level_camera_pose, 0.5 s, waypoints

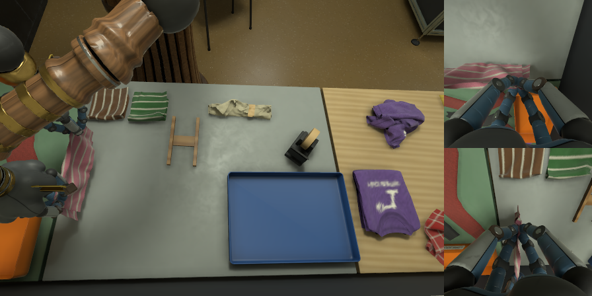R -382 637 311, 1 100 -6, 71 -5 -70, 2, tips 0 -10 180, 13 2 182, 1 12 180, -10 -2 183. L -382 638 101, 0 100 0, 71 0 -71, 1, tips 0 8 179, 11 0 181, -3 -12 182, -13 -4 181. Base. Camera 800, 6 93 37, 100 -7 0
R404659328501600494571495430002t500500500i500500500m500500500r500500500 L405659275500600500571500429001t500500500i500500500m500500500r500500500 B500500500

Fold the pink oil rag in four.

R405659328501600494571495430000t500528481i459497469m499461471r543502468 L405659275500600500571500429000t500475483i460500470m503541468r539504472
